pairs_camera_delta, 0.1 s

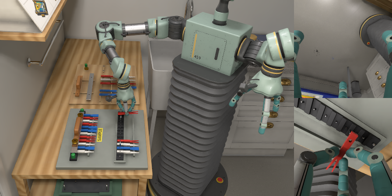R -102 67 1515, 6 81 58, -6 -57 82, 14, tips 0 -16 147, 11 8 146, -12 8 146. L 350 48 953, -7 82 57, -81 -38 45, 142, tips 0 82 147, 71 -41 147, -71 -41 147. Base. Camera 1818, 7 -82 -57

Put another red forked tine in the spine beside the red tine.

R: position x=+2 y=+25 z=-34 rotation rx=-0.1 ry=+0.6 rz=-0.8 grip=-14 thumb thumb_x=+0 thumb_y=+7 thumb_z=-3 index index_x=-3 index_y=-4 index_z=-2 middle middle_x=+3 middle_y=-3 middle_z=-2 | L: position x=+0 y=+0 z=+0 rotation rx=+0.0 ry=+0.0 rz=+0.0 | base forward=+0 left=+0 turn_left=+0.0
